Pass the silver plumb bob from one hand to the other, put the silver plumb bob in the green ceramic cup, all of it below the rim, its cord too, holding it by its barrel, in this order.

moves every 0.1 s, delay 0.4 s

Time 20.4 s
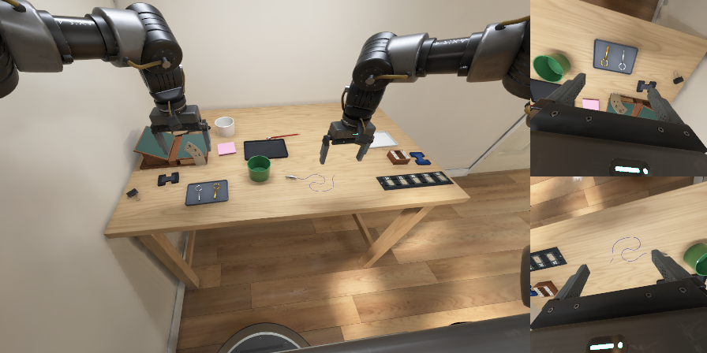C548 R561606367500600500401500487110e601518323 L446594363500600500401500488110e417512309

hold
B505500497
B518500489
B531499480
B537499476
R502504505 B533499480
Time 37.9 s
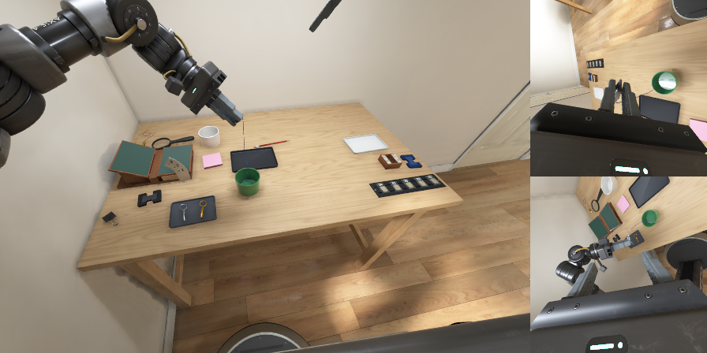C548 R515514366442581511579559481080e588480300 L486572360566574486428568516013e411526313

L499541501505500518500
L500541502505500518500e528504505
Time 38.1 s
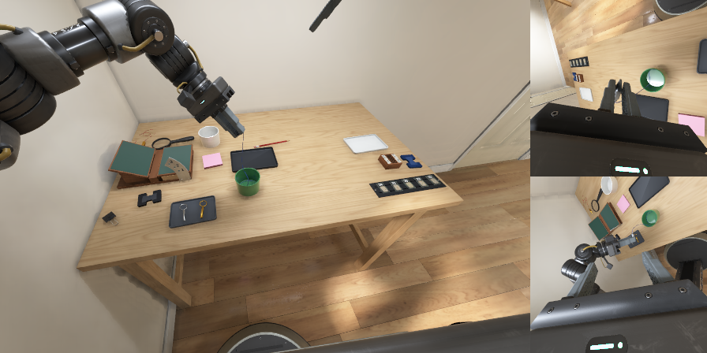C548 R515514366442581511579559481080e588480300 L486582360555583489419556517013e414527314

L500541503504499517500e532504505
L501538505504499516500e535509505
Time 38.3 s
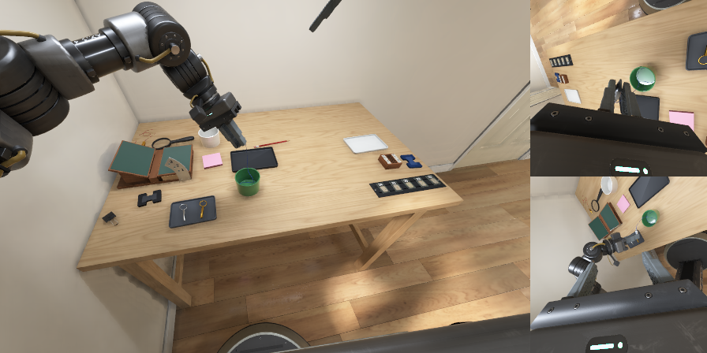C548 R515514366442581511579559481080e588480300 L486589360547588490414548518013e417528315

L501534507504500515500e537508503
L501528507504500513500e535505501
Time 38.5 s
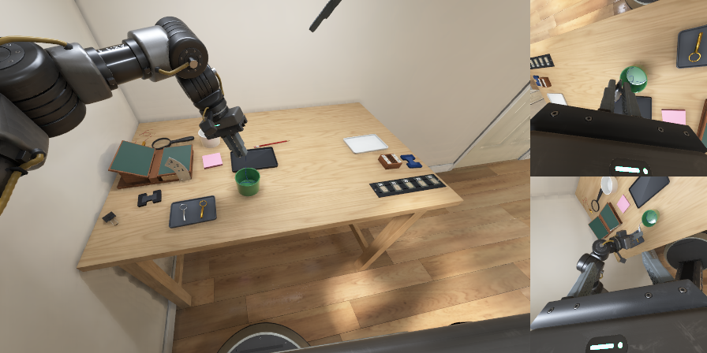C548 R515514366442581511579559481080e588480300 L485597360535594493409535520013e422529316

L500520505503500509500e526506501
L500511502502500505500e515506501
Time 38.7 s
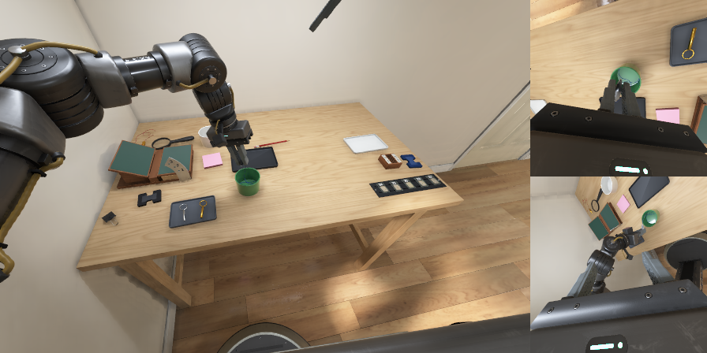C548 R515514366442581511579559481080e588480300 L485609361520598497404520520013e433531318

L500506501501500503500e509503500
Le504501500
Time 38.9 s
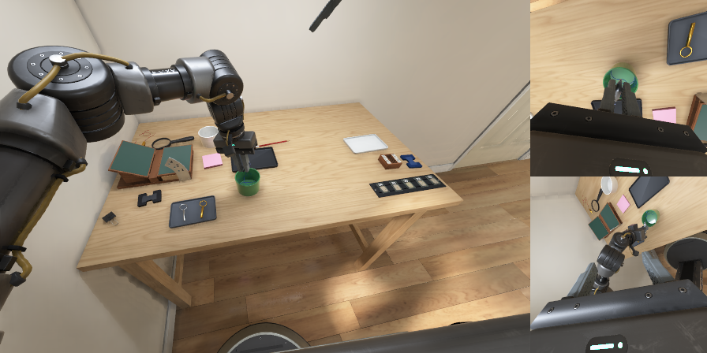C548 R515514366442581511579559481080e588480300 L486614362511599499403511521013e437532318

hold
hold
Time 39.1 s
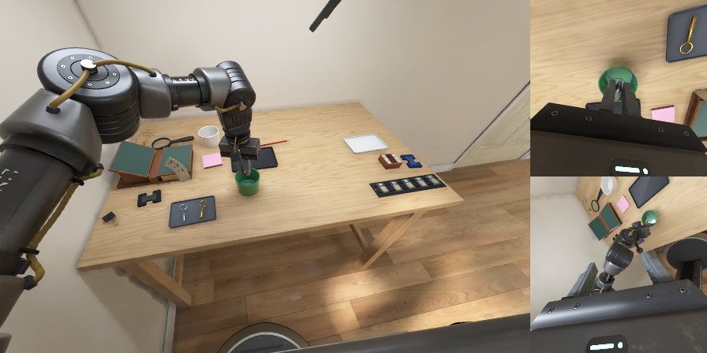C548 R515514366442581511578559481080e588480300 L485620364503600501402502521013e444534318

hold
L500503500
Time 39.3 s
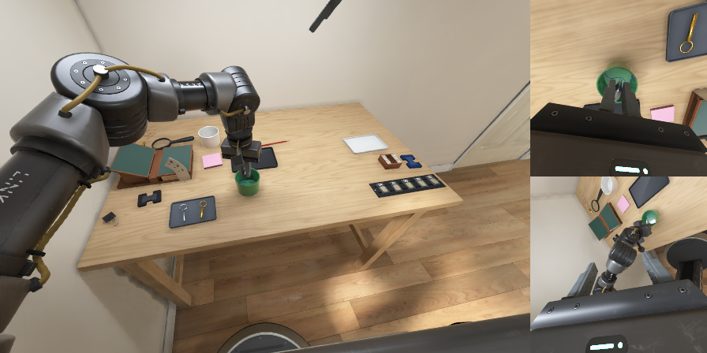C548 R515514366442581511579559481080e588480300 L486621364501600502402501521013e445534318

L500507502
L500514504
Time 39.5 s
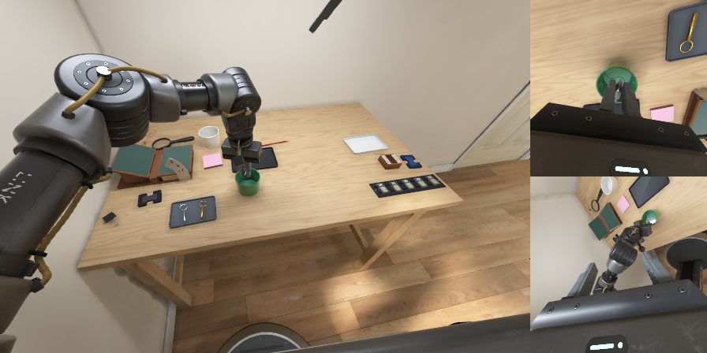C548 R515514366442581511578559481080e588480300 L486621364501600502402501521013e445535318

L500519505
L500525504
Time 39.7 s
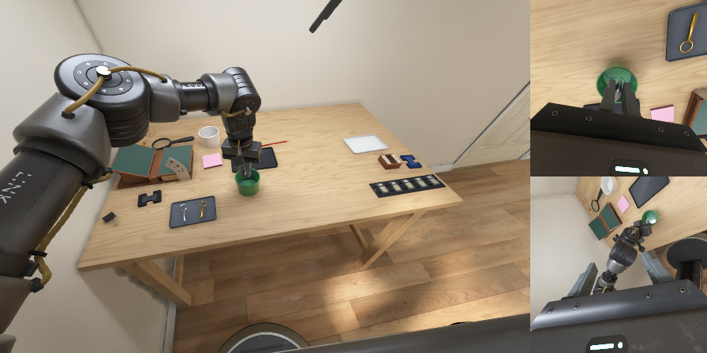C548 R515514366442581511578559481080e588480300 L486621364501600502402501521013e445535318

L500528503
L500529501
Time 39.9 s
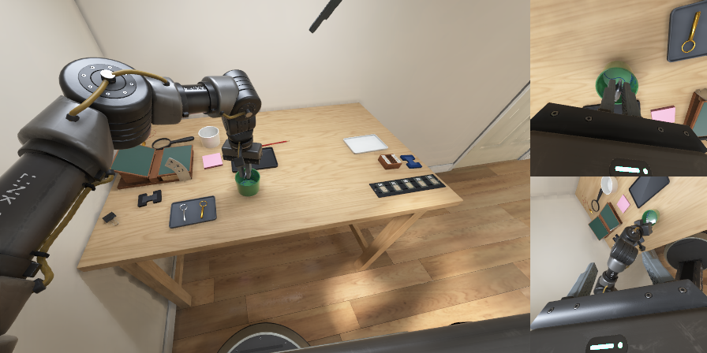C548 R515514366442581511578559481080e589480300 L486623364501600502402501521013e446536318

L500526500
L500520500
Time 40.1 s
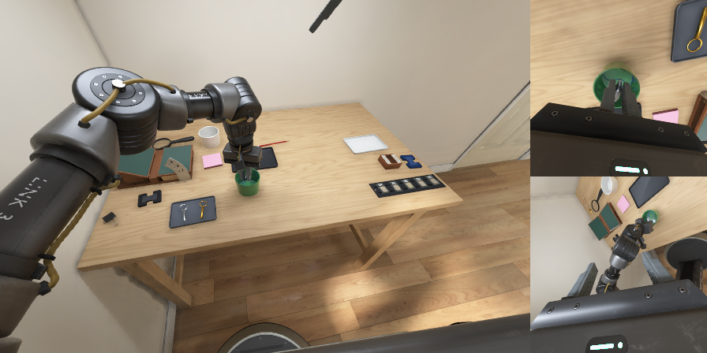C548 R515514366442581511578559481080e588480300 L486628366501600502402501521013e447539319

L500515500
L500509500
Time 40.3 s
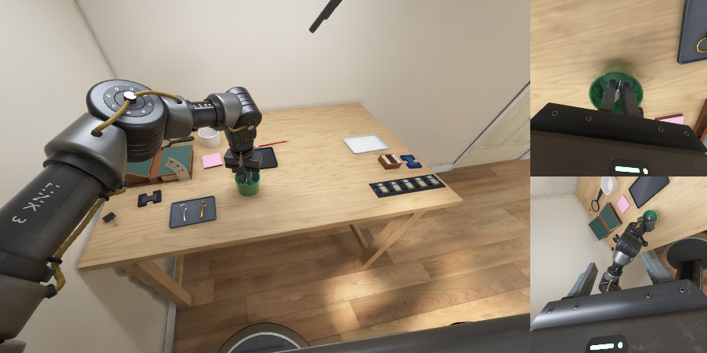C548 R515514366442581511578559481080e588480300 L486634366501600501402501521013e448543319

L500505500
hold
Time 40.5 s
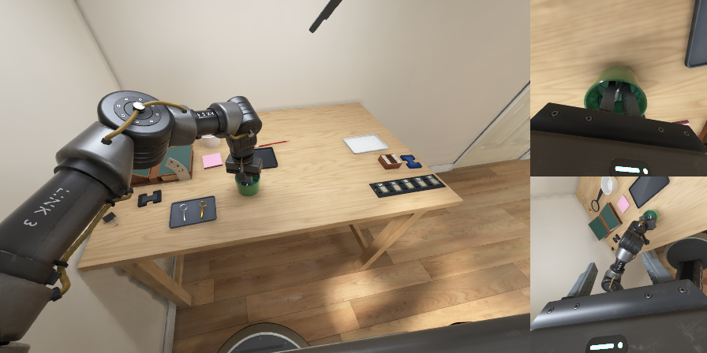C548 R515514366442581511578559481080e588480300 L486640366501600502402501521013e449549319

hold
hold
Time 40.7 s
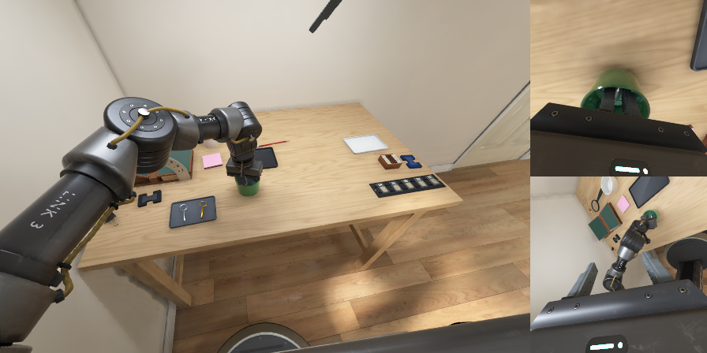C548 R515514366442581511578559481080e588480300 L486642366501600502402501521013e449551319

hold
hold
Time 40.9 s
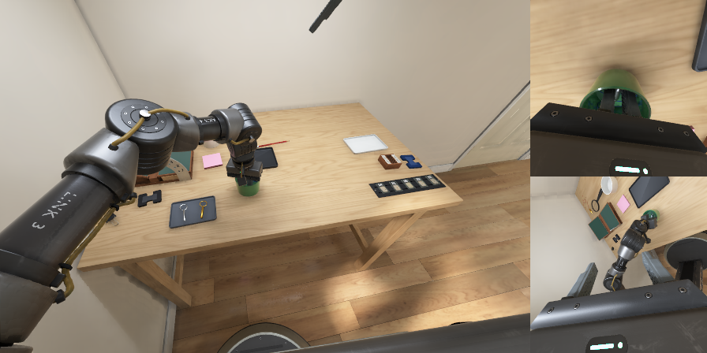C547 R514514366442581511578559481080e588480300 L486643366501600502402501521013e449551320

hold
L499502500499500500513
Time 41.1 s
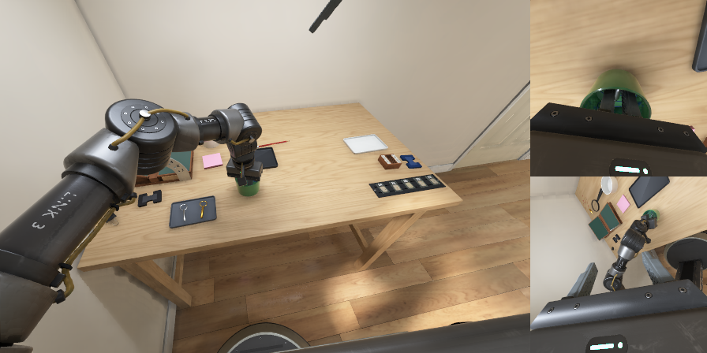C547 R515514366442581511578559481080e588480300 L486643366501600502402501521013e449551319

hold
L500502500500500500500
L500501500
L500498500
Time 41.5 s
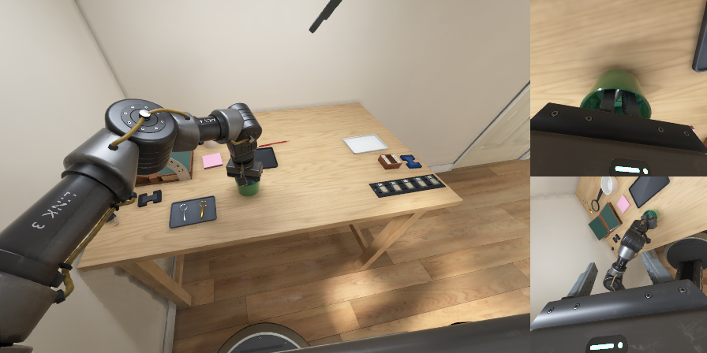C547 R515514366442581511578559481080e588480300 L486643366501600502402501521013e449551319

L500493499e499492500
L500487499e498487500
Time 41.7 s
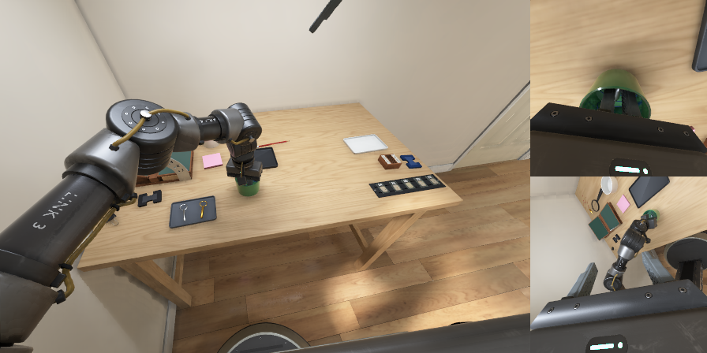C547 R515514366442581511578559481080e588480300 L486643366501600501402501521025e449551319

L499478500
L500469500
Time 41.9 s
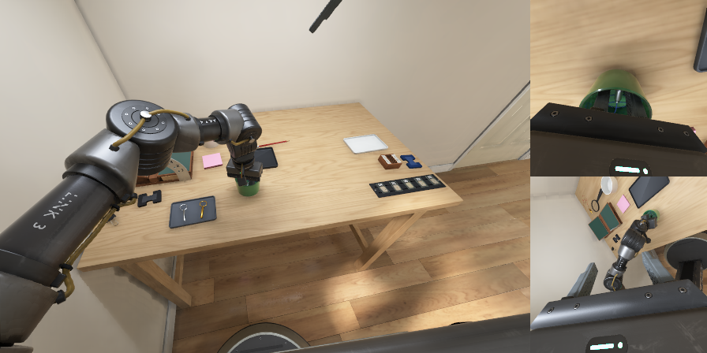C548 R515514366442581511578559481080e588480300 L486643366502600502402501521026e449551319

L500458500
L500452500
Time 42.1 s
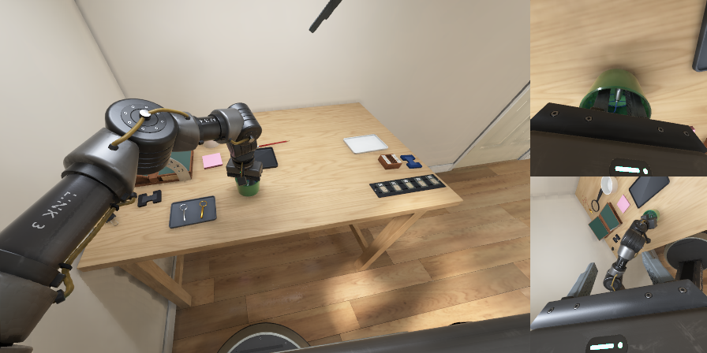C548 R515514366442581511578559481080e588480300 L486642366502600502402501521026e449550319

L500450500
L500452500499500500540
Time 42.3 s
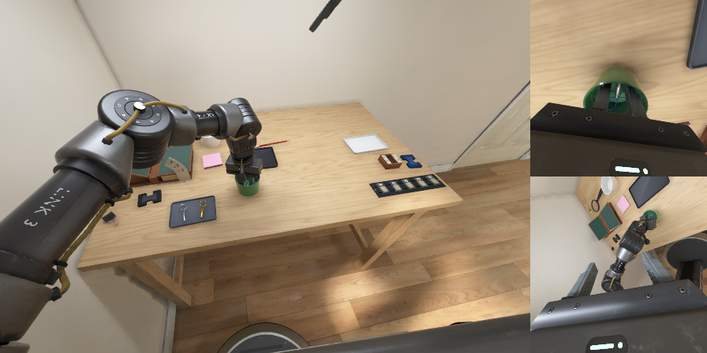C548 R514514366442581511578559481080e588480300 L486636366501600502402501521026e448544319

L500459500499500500540e505470492
L501469500500500500540e505475493
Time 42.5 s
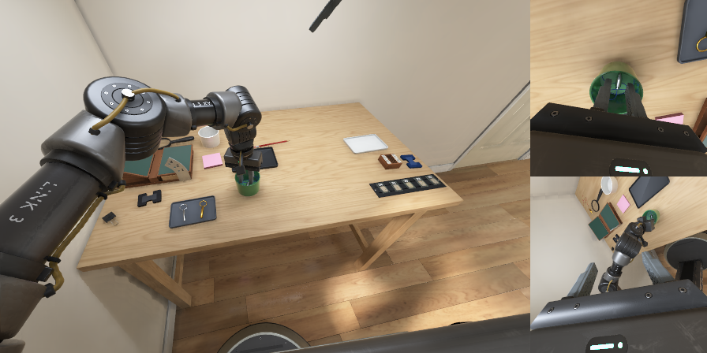C548 R515514366442581511579559481080e588480300 L486626366502600502402501521026e447537318

L500480500500500500539e503484495
L500488500e502489496
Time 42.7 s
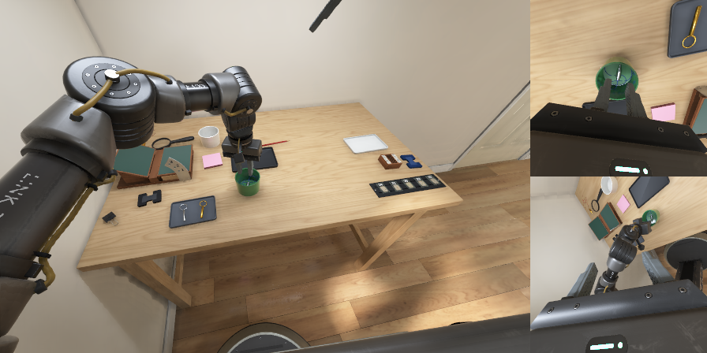C548 R514514366442581511578559481080e588480300 L486618366502600502402501521026e447534318

hold
L500499500
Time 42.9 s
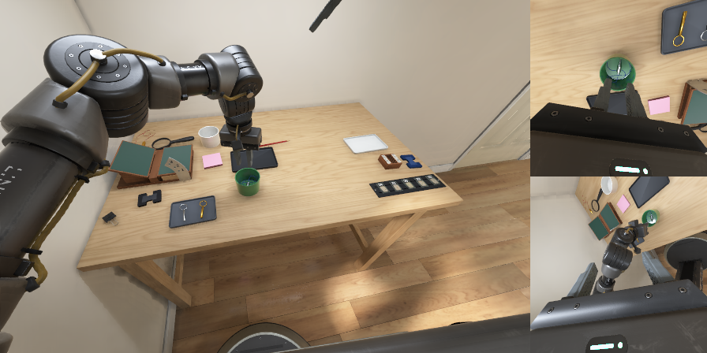C548 R515514366442581511578559481080e588480300 L486607366502600502402501520038e448525316

hold
hold
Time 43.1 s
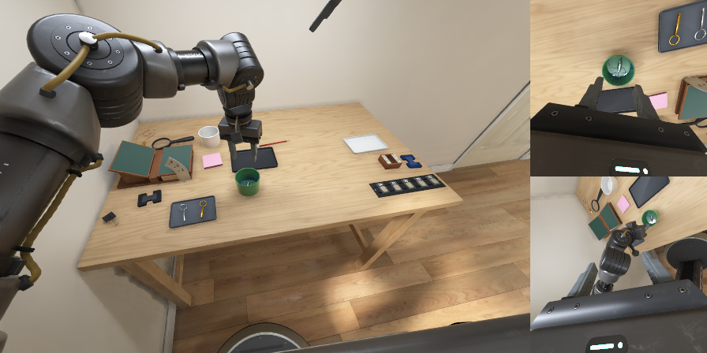C547 R514514366442581511578559481080e588480300 L486604366502600502402501521060e449523315

hold
hold
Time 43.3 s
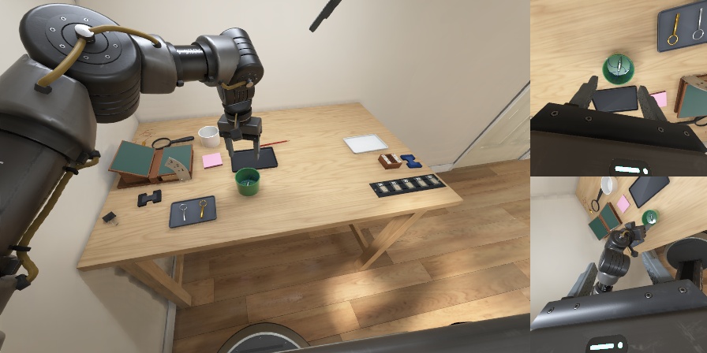C548 R515514366442581511578559481080e588480300 L486603366502600502402501521070e449522315

hold
hold
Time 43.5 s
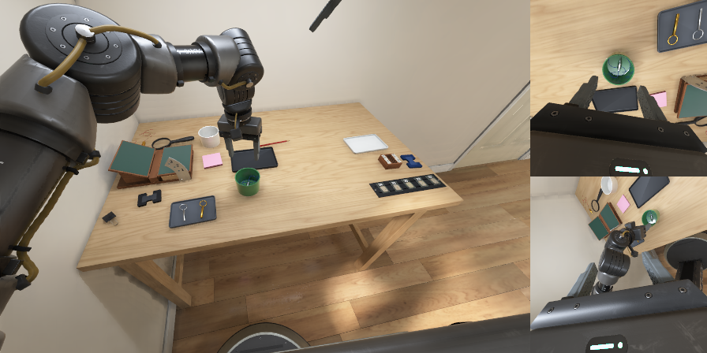C548 R515514366442581511578559481080e588480300 L486603366502600501402501521070e449522315

hold
hold
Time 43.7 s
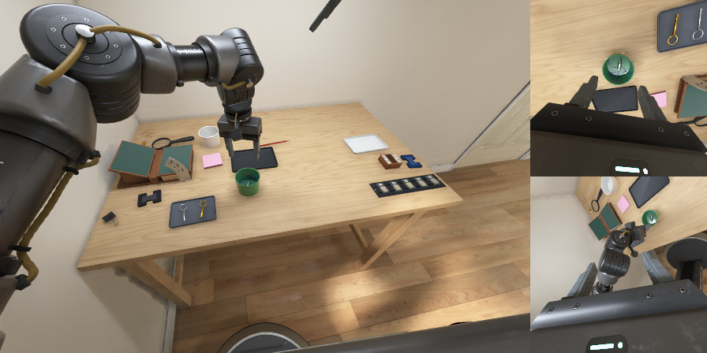C548 R515514366442581511578559481080e588480300 L486603366502600501402501521070e449522315

hold
hold
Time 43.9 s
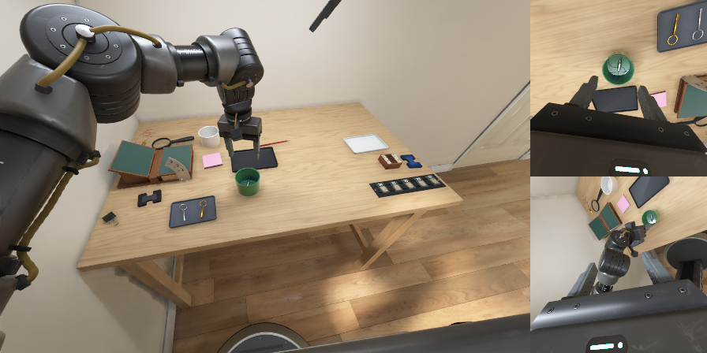C548 R515514366442581511578559481080e588480300 L486603366502600501402501521070e449522315

hold
hold
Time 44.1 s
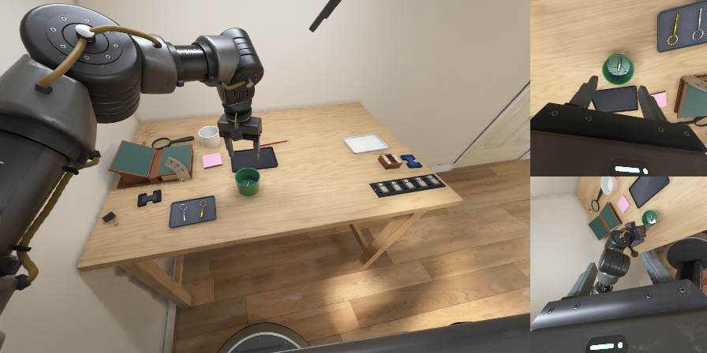C548 R515514366442581511578559481080e588480300 L486603366502600501402501521070e449522315

done
